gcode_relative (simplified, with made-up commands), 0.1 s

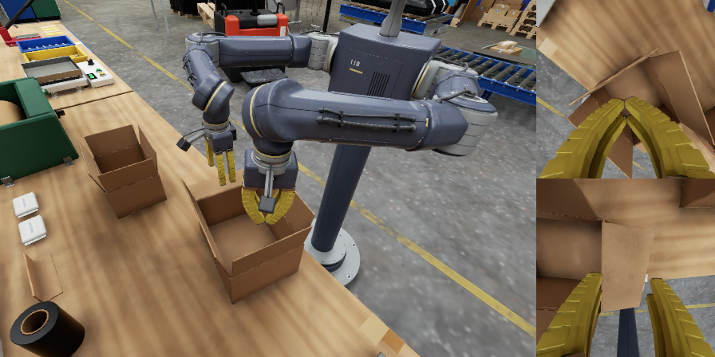R 635 -192 176, 0 0 -100, -41 -91 0, 73. L 744 51 265, 5 -2 -100, 64 -77 5, 0. Camera 1030 255 696, -60 -42 -68, -60 80 4

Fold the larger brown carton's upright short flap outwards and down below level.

T1 G91 G1 X0.0 Y-0.1 Z-2.6 A0.0 B0.0 C0.0 S72.1
T2 G91 G1 X0.3 Y0.4 Z-2.8 A0.0 B0.0 C0.0 S0.3
